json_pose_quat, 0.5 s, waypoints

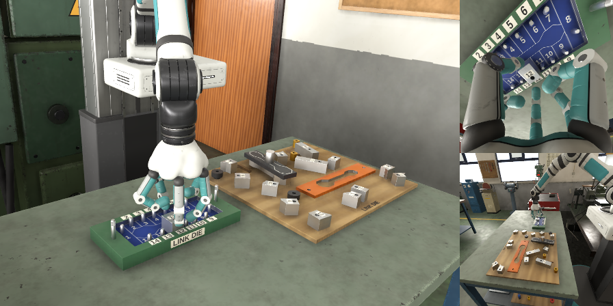R 590 -275 59, 0 4 -100, 100 1 0, 42, tips 0 -45 146, 26 -8 108, 12 16 146, -13 17 147, -25 -9 108. Base. Camera 1150 -684 457, -68 64 -36, 67 74 6
{"arm": {"position": [0.590, -0.275, 0.059], "rotation": [0.014, -0.703, -0.711, -0.012], "gripper": 0.042, "thumb": [0.000, -0.045, 0.146], "index": [0.026, -0.008, 0.108], "middle": [0.012, 0.016, 0.146], "ring": [-0.013, 0.017, 0.147], "little": [-0.025, -0.009, 0.108]}, "base": [0.000, 0.000, 0.000]}

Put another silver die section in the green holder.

{"arm": {"position": [0.624, -0.172, 0.096], "rotation": [0.010, -0.675, -0.738, -0.010], "gripper": 0.041, "index": [0.026, -0.008, 0.109], "middle": [0.012, 0.017, 0.146]}}
